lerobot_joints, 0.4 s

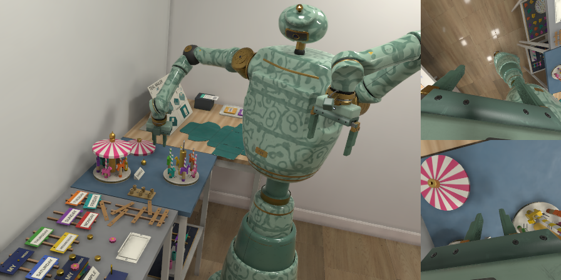R joints 37 86 -79 101 90 -70 4, 239 -531 105, -17 -14 -98, -63 78 0, 37. L joints 9 140 1 125 161 -84 48, 300 350 503, 0 0 -100, 0 -100 0, 110. Torso joints 466. Base. Camera 1250 880 948, -62 -66 -42, -76 65 11
{"right_j1.pos": 37.0, "right_j2.pos": 85.7, "right_j3.pos": -79.0, "right_j4.pos": 101.0, "right_j5.pos": 89.7, "right_j6.pos": -70.1, "right_j7.pos": 3.7, "right_grip.pos": 33, "left_j1.pos": 9.2, "left_j2.pos": 139.7, "left_j3.pos": 0.5, "left_j4.pos": 125.1, "left_j5.pos": 161.2, "left_j6.pos": -83.6, "left_j7.pos": 47.7, "left_grip.pos": 100, "t1.pos": 466.2, "forward.pos": 0.0, "left.pos": 0.0, "turn_left.pos": 0.0}

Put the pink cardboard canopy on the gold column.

{"right_j1.pos": 36.8, "right_j2.pos": 85.9, "right_j3.pos": -78.8, "right_j4.pos": 98.8, "right_j5.pos": 90.6, "right_j6.pos": -69.0, "right_j7.pos": 0.1, "right_grip.pos": 33, "left_j1.pos": 9.2, "left_j2.pos": 139.7, "left_j3.pos": 0.5, "left_j4.pos": 125.3, "left_j5.pos": 161.0, "left_j6.pos": -83.4, "left_j7.pos": 47.8, "left_grip.pos": 100, "t1.pos": 466.6, "forward.pos": 0.1, "left.pos": 0.1, "turn_left.pos": 0.0}
